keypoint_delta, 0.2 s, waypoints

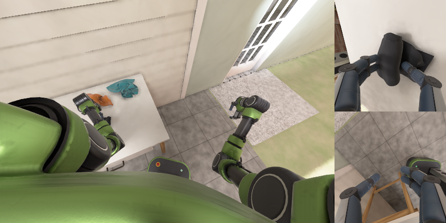R 459 699 370, 0 100 0, -8 0 -100, 45, tips 0 -32 145, 12 31 147, -12 31 147. L -503 797 337, 14 86 -49, -25 51 83, 50, tips 0 34 146, 12 -33 147, -12 -33 147. Base. Camera 1645, 0 88 48, 100 0 0

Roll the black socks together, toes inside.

R500500500500500505500500496t500500500i500500500m500500500 L505493484486508546491527528t500500500i500500500m500500500 B500500500
